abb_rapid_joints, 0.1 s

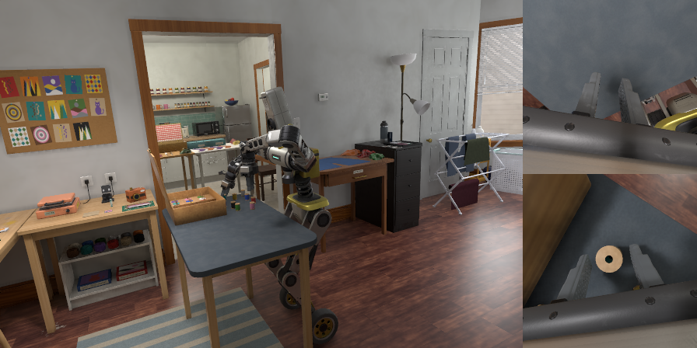R joints 82 93 -106 132 -132 72 -88, 333 -415 836, 31 -29 -91, -68 -73 0, 51. L joints 134 42 -117 126 119 -76 30, 326 144 1012, 0 0 -100, -68 -73 0, 26. Torso joints 369. Base. Camera 817 1611 1416, -35 -91 -21, -93 37 -7
T_ROB_R: MoveAbsJ [82.3,93.5,-105.7,132.1,-132.0,71.6,-88.0], vmax, fine, tool0;
T_ROB_R: g_MoveTo 50.9;
T_ROB_L: MoveAbsJ [134.0,42.2,-117.2,125.9,118.6,-76.3,29.8], vmax, fine, tool0;
T_ROB_L: g_MoveTo 25.6;
Set_torso [368.9];
Set_base [0.0,0.0,0.0];

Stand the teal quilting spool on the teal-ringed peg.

T_ROB_R: g_MoveTo 37.9;
Set_base [0.1,0.0,0.0];
